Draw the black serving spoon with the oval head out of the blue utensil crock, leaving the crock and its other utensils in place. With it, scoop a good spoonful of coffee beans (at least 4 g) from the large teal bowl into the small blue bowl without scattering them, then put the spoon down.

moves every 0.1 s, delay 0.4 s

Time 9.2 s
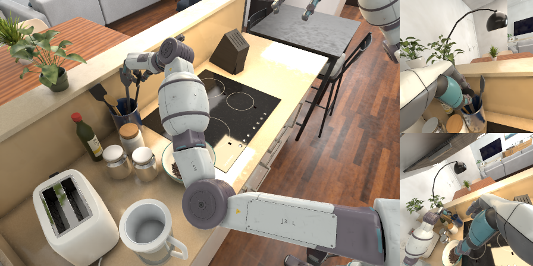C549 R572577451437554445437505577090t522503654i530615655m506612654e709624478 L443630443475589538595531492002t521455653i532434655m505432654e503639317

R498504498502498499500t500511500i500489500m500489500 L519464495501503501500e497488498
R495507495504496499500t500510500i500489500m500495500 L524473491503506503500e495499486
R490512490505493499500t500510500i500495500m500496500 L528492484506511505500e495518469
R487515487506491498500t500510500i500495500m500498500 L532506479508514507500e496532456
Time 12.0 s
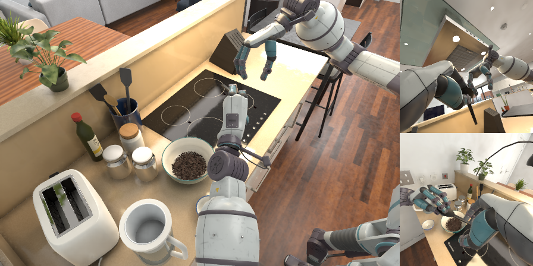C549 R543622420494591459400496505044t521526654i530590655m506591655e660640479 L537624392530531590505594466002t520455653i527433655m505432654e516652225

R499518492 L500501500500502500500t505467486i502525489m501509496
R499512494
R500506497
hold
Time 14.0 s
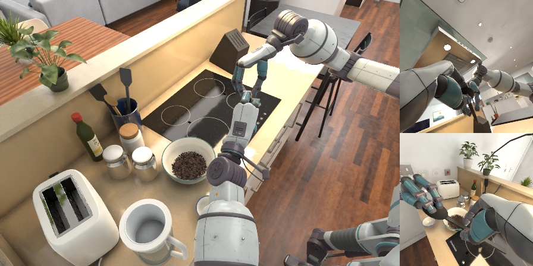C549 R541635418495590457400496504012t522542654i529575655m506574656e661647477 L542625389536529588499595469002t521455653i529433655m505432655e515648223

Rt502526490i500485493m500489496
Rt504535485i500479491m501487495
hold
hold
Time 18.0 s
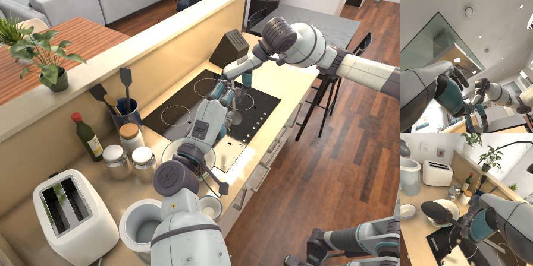C549 R527643418500600495400500510007t522544653i532572654m506572655e640639475 L516603367554530579492595470047t521476653i530409654m506409655e514625213

R476514496520503498500 L459475489500509499500
R477514496520503498500e468477488 L469480491500507500500
R477514495519503498500e469468488 L482488494500505500500
R477513497519503499500e469465487 L493494497
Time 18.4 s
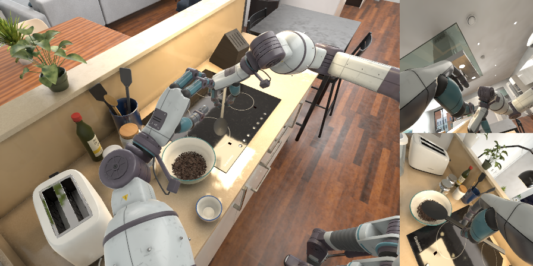C549 R517648418505598522401501515007t523544653i532572654m506572655e626634470 L497592361565530570488595471047t521476653i530409654m506409655e508624223

R477515497519503498500e468467483
R477516497519502498500e466469480
R476517496519502498500i497478490e466467477
R477525497518503498500e465468473
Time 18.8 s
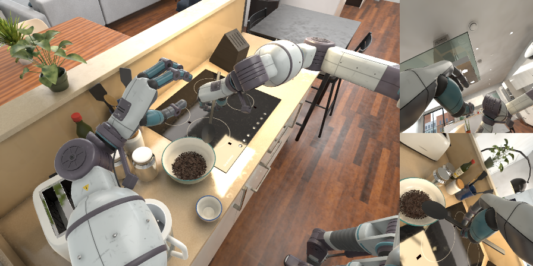C549 R508654419510588547402500520007t523544653i532572654m506572655e612622465 L488586358570530565486595472047t521476653i530409654m506409655e504622230

R481528498515502499500e468469472
R487531498511501499500e476474476
R494531499506501499500e484485483
R498524500e492497491
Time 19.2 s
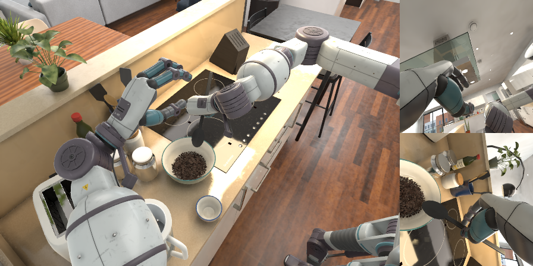C549 R498661419516572568403499524007t523544653i530572654m506571655e598609456 L488586358570529565486595472047t521476653i530409654m506409655e504623230

R500516501
hold
R500501500
L500500500
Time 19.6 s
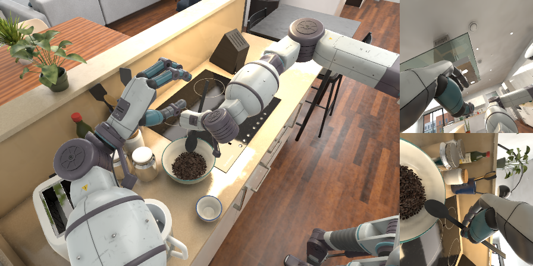C549 R495672419519563575403497526007t523544653i529572654m506571654e590603448 L488586358570529565486595472047t521476653i530409654m506409655e504622230

hold
hold
R499504500501499499500
R498509501502499498500
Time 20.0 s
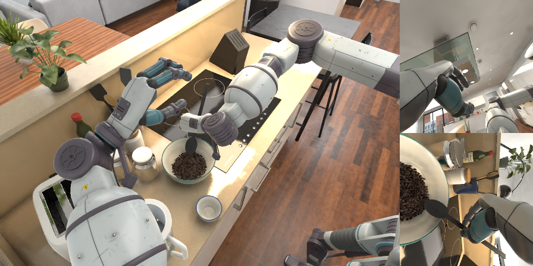C549 R495674419518564575403497526007t523544653i529572654m506571654e590604448 L488586358570529565486595472047t521476653i530409654m506409655e504622230

R498515500504499496500
R497518501505499495500t503533486i500479491m500490495
R497521500505499494500
R497521500504499495500
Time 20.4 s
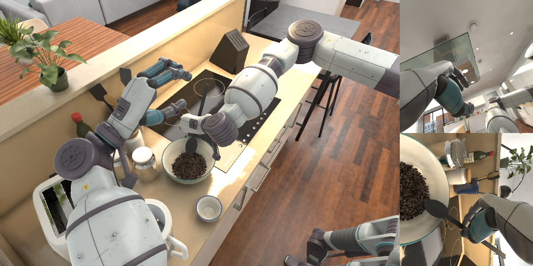C549 R495676419519562576403499525007t523544653i529572654m506571654e589604448 L488586359570529565486595472047t521476653i530409654m506409655e504622230

R498518498498499498500
R498514495491499502500
R498510492486500504500
R498511489485500504500
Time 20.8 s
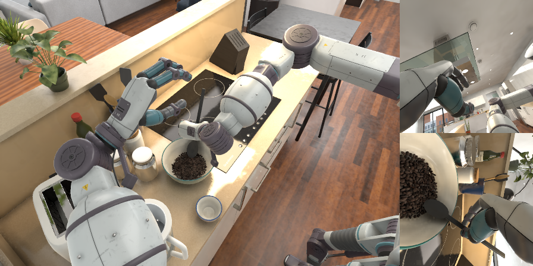C549 R493684420522556580403505524007t523544653i530572654m506571654e585607444 L488586358570529565486595472047t521476653i530409654m506409655e504622230

R497511487486500504500e509516510
R495512485486499504500
R496513486485500504500
R496511488484500505500
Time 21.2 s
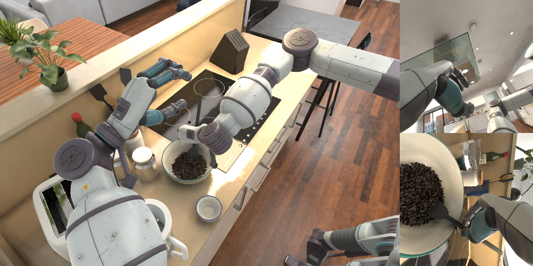C549 R492690416519571568403504523007t522544653i530572654m506572655e588611446 L489586358570529565486595472047t521476653i530409654m506409655e504622230

R497507489484500505500
R498503490484500505500
R498497491484500505500
R498497491483500504500
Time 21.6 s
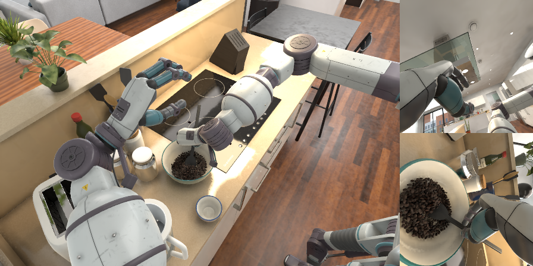C549 R490694410514583554402503522007t522544653i530572654m506572655e592618450 L488586358570529565486595472047t521476653i530409654m506409655e504623230

R499496493484500504500t503525489i499483493m501491496
R499492496485499504500
R501490502485499504500t504527488m500491497
R502491508484500504500
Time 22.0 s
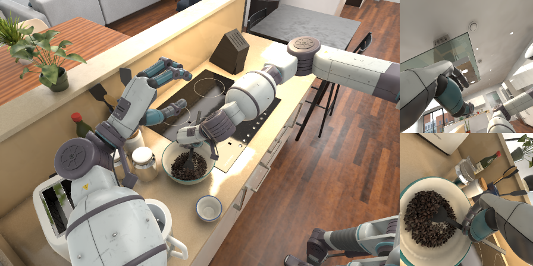C549 R489694405508595531402501522000t522551651i530567653m506569653e598622455 L488586358570529565486595472047t521476653i530409654m506409655e504623230

R503490512484501505500m500490496
R503489513485500504500
R504491512488500503500
R502491510491500502500
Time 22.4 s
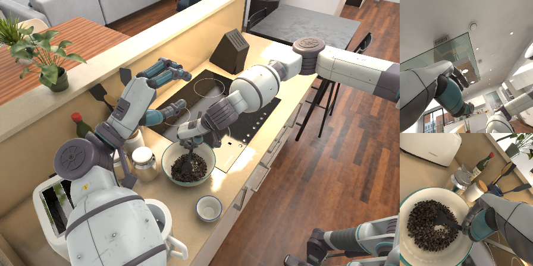C549 R489692404502599513402500521000t522552651i530564652m505569653e607625461 L488586358570529565486595472047t521476653i530409654m506409655e504623230

R502491506496500501500
R501491504500500500500
R500494502
hold
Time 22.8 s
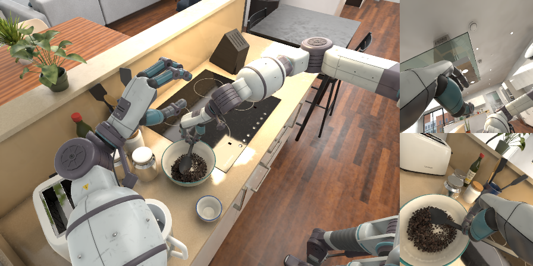C549 R490688408497600496402498521000t522551651i530564652m505569653e616627467 L488586359570529565486595472047t521476653i530409654m506409655e504623230

R500500501
hold
hold
hold
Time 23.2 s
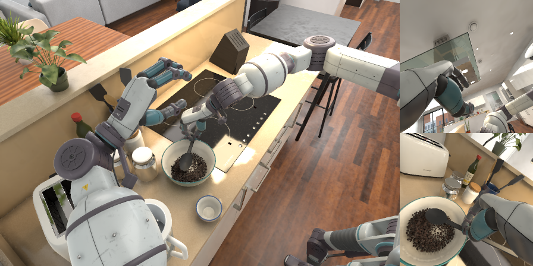C549 R490685409497600496402498521000t522551651i530564652m505569654e617626468 L488586358570529565486595472047t521476653i530409654m506409655e504623230

R500492500 L506507502501496500500t500502500i500498500m500498500
R502482501 L513515505502492501500
R506469504498499498500 L522525508504488501500m500498500
R512460507495497496500 L528531511505484501500
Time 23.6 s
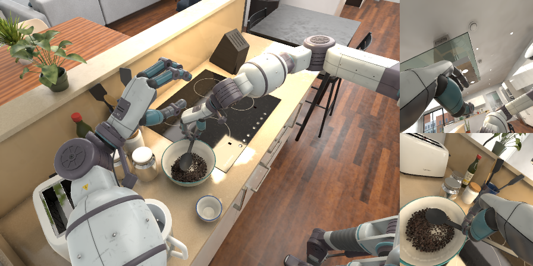C549 R490685410497600496402498521000t522551651i530564652m505569654e617626468 L488586358570529565486595472047t521476653i530409654m506409655e504623230

R520456513492495494500 L532536513505482500500
R527456519490494492500 L532537513505482501500
R530457523488494490500 L532537514505482501500
R530458523487493489500 L531536514505483501500
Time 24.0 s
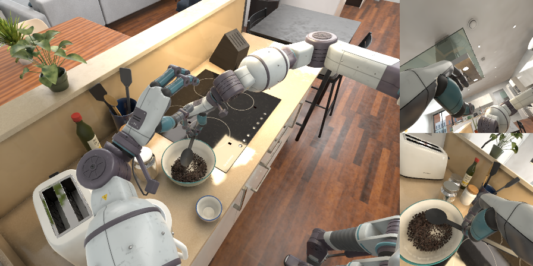C549 R493674411500600493402501520000t522551651i530564652m505569654e619620470 L496595362559526577490596475050t521477653i530407654m506407655e510626220

R528461521488493490500 L530535513505484501500e515514485
R527463520489494490500 L528534512504484501500e514518490
R526465519489494490500 L527532513504485501500e513526495
R525464519489494491500 L526531513504486501500
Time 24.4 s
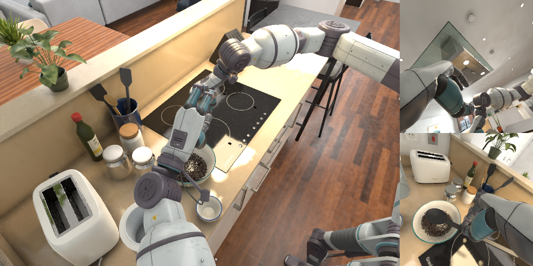C549 R505656418512597478402515510000t522551651i530564652m505569654e629613475 L508609368537520591495598480051t521478653i530407654m506407655e518631209

R523468517490494492500 L525529516504487501500
R520473515492495492500 L521526523503488501500
R515480511494497494500 L516521527503491501500
R507490506496498496500 L509514524502494500500
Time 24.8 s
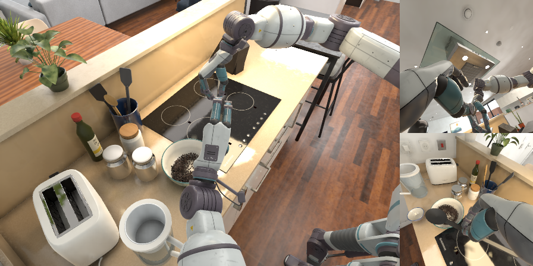C549 R517641425525590465404527498000t522551651i530564652m505569654e636609478 L519622373516515598498599485051t521477653i530407654m506407655e524642207

R502497502 L504507517
L501502508
hold
hold
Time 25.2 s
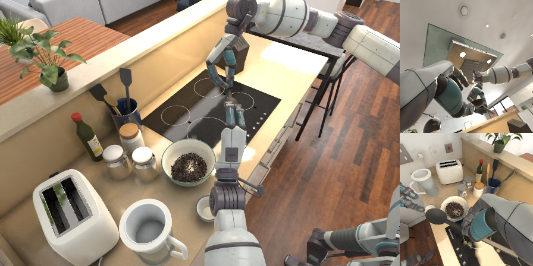C549 R524632429534584458406533491000t522551651i530564652m505569654e638607479 L525631383502511599500599489051t521478653i530407654m506407655e530665215

hold
L500501505t500497500i500502500m500503500
L501502511t500494500i500504500m500505500
L501503518m500505500
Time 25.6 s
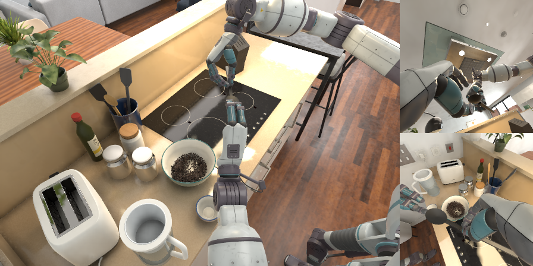C549 R524632429534584458406533491000t522551651i530564652m505569654e638607478 L526631385502511599500599489051t521478653i530407654m506407655e530668217

L502503522t500495500i500504500m500506500
L503503525501500499500t500496500i500504500m500505500
L502503524t500496500i500504500m500505500
L502502520t500496500i500504500m500506500
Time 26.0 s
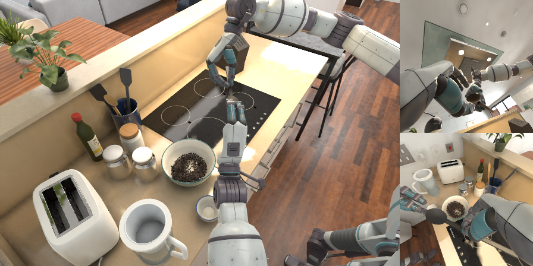C549 R524632429534584458406534491000t522551651i530564652m505569654e638607478 L526632390502511599500599489041t521472653i530410654m506412655e529671222

L501501514t500496500i500504500m500505500
L501502507t500496500i500504500m500506500
Lt500496500i500504500m500506500
Lt500496500i500504500m500506500
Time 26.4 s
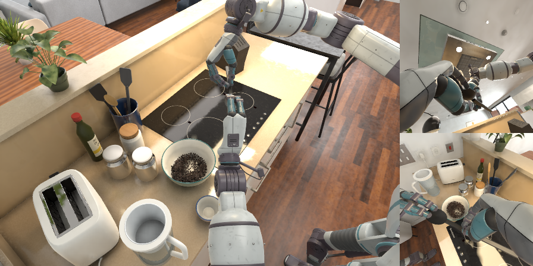C549 R524632429534584458406534491000t522551651i530564652m505569654e638607478 L527633399502510600501600490031t522468653i530415654m506418655e529679232

Lt500495500i500504500m500506500
Lt500495500i500504500m500506500
Lt499495500i500504500m500506500
Lt499495500i500504501m500506500
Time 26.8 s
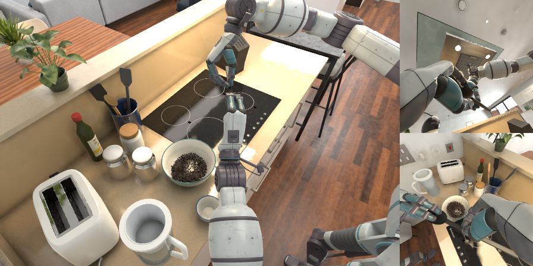C549 R524632429534584458406534491000t522551651i530564652m505569654e638607478 L527633400502510600501600490020t522463653i530420654m506426655e529680235

Lt500495500i500504500m500506499
Lt500497500i500505500m500501499
Lt500500499i500507499
hold
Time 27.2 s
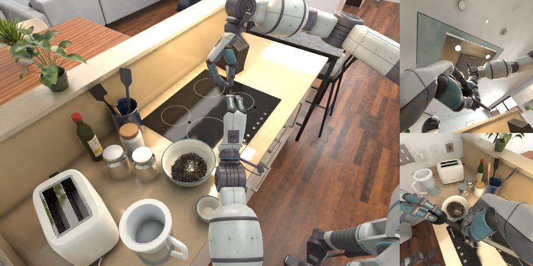C549 R524632429534584458406534491000t522551651i530565652m505569653e638607478 L527633400502510599501600490010t521458654i530424655m506431655e529680234

Li500505500
hold
Lt501487496i499506497m500504498
Lt503475491i499513493m501508496
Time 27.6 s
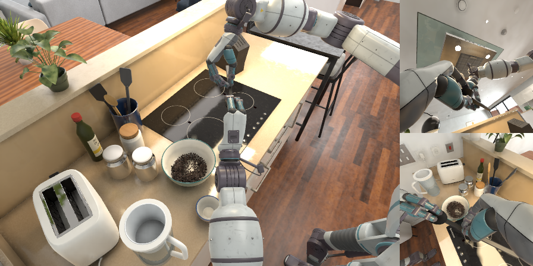C549 R524632429534584458406534491000t522551651i530565652m505569654e638607478 L527633400502510599501600490007t521458653i530431654m506431655e529680234

Lt504466486i499519490m501511494
Lt504469487m501511495
hold
hold
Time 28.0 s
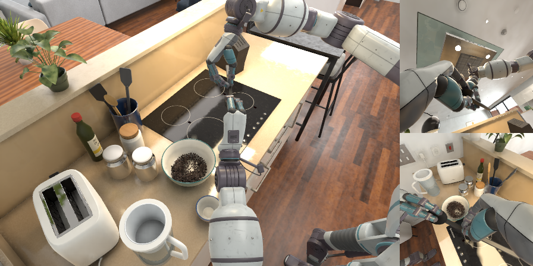C549 R524632429534584458406534491000t522551651i530565652m505569654e638607478 L527633400502510600501600490003t521455652i529432654m506433654e529681235

hold
Rt503525489 Lt504470488
Rt502515494i499494497m501496498
Rt500495500i500508501m500507500
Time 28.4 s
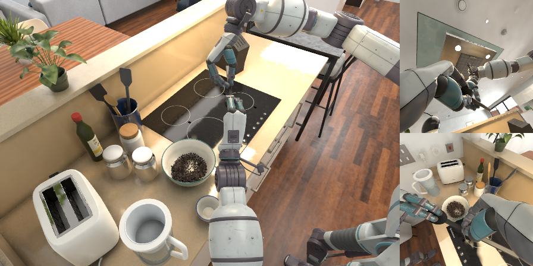C549 R524632429534584458406534491000t522551651i530565652m505569654e638607478 L527633400502510600501600490002t521455652i529432654m506433654e529681235

Rt500481502i500517502m500509500
Rt500480502i500518502m500511500
Ri500513502m500511501
hold
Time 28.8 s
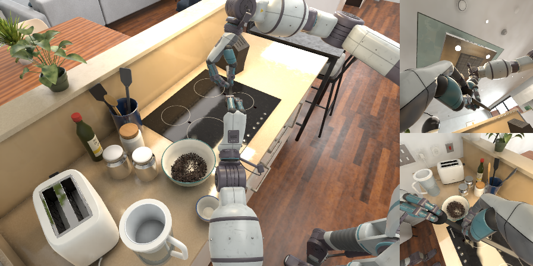C549 R524632429534584458406534491000t521550651i529568652m506572653e638607478 L527633400502510600501600490002t521455652i529432654m506433654e529681235

hold
hold
hold
hold
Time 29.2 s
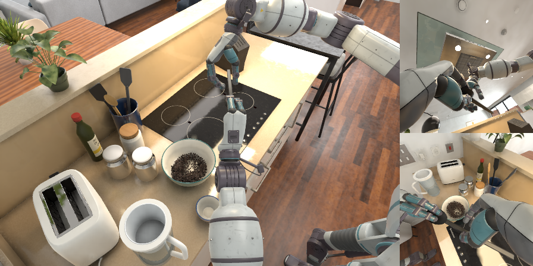C549 R524632429534584458406534491031t521532653i530584655m506583654e638607478 L527633400502510599501600490002t521454652i529432654m506432654e529680234

hold
R502501499504502505500t500503500i500497500m500497500
R504503498508503510500t500507499i500496499m500498500
R507503498509504512500t500502500i500498500m500499500 Lt503471488m500512494
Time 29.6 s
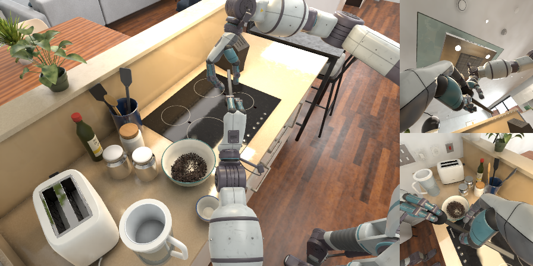C549 R524632429534584458406534491032t522531653i530584655m506585654e638607478 L527633400502510599501600490002t521454652i529432654m506432654e529680234

R507503497509504512500t500502500i500498500m500499500
R506503497509504512500t501508498i500494499m500497499
R505504497509503512500t500499500i501500500m500499500
R506504498509503512500i500502500
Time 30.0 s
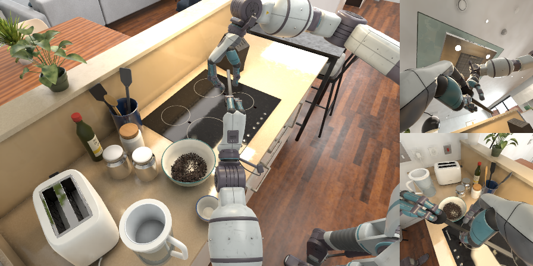C549 R525634429522592466403522498026t522535653i529581654m506583654e644607480 L527633400502510599501600490002t521454652i529432654m506432654e529680234

R506504497508503512500
R504502498505502508500i500501500
R502501499502501503500
hold
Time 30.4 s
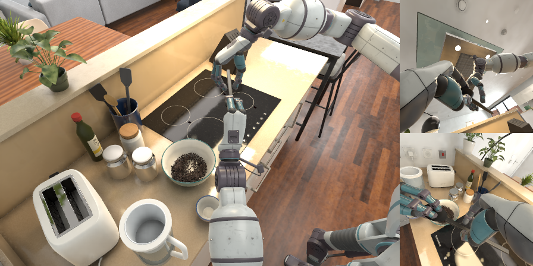C549 R526635429507597477400508504023t522537653i530580654m506581654e653607482 L527633400502510599501600490002t521454652i529432654m505433654e529680234

hold
hold
hold
Rt500503500i500497500m500497500
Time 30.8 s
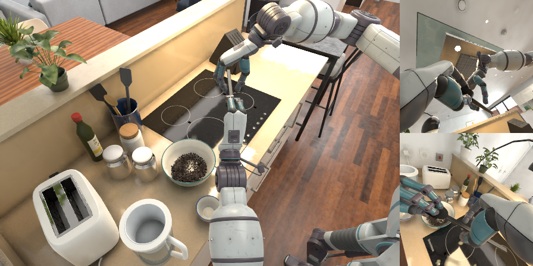C549 R527636428499598482400500506026t521535653i530581654m506581654e656608483 L527633400502510599501600490002t521454652i529432654m505433654e529680234

Rt500504500i500496500m500495500
Ri500496500
Rt500504500i500496500m500495500
Ri500496500m500495500
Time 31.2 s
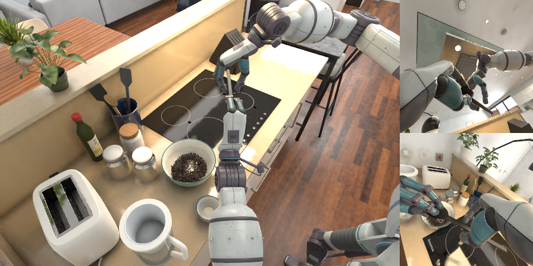C549 R527636428499598482400500506025t521535653i530581654m506581654e656608483 L528633400502510599501600490002t521454652i529432654m505433654e529680234

Rt500503500i500496500m500495500
Rt500503500i500495500m500495500
Rt500503500i500495500m501500500
Rt500504499i500497499m500498499
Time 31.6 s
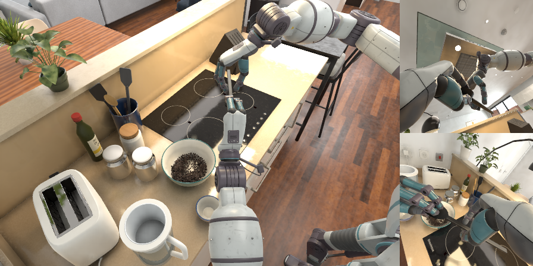C549 R526636428499598482400501506015t522540653i530576654m506575654e656608483 L527633400502510599501600490002t521454652i529432654m505432654e529680234

Rt501517494i499490496m501494497
Rt503528489i499483492m500490495 Lm501513493
Rt503531487i499480491m501489495
Ri500479492m500488495
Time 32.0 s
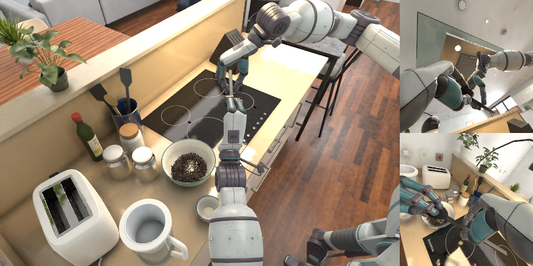C549 R526636428499598482400500506011t522541653i530572655m506573655e656608483 L527633400502510599501599490002t521454652i529432654m505432654e529680234

hold
hold
Ri498479491
hold
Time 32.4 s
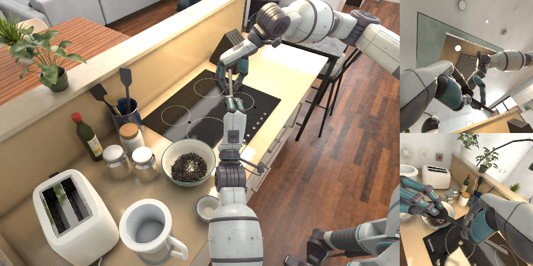C549 R527636428499598482400500506007t522544652i530572654m506572654e656608483 L527633400502510599501600490002t521454652i529432654m504433654e529680234

Lt501485495i500510496m501506497
Lt501500500i500501500m500501500
Lt500501500i500499500m500499500
hold
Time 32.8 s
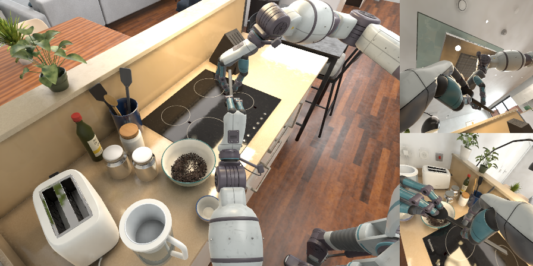C549 R527636428499598482400500506007t521544652i529572654m505572654e656608483 L527633400502510599501600490002t521454652i529432654m504433654e529680234

L500500500t500500499i500499499m500499499
Lm500499500
Lt500504500i500495500m500494500
Lt500509501i500489501m500489500
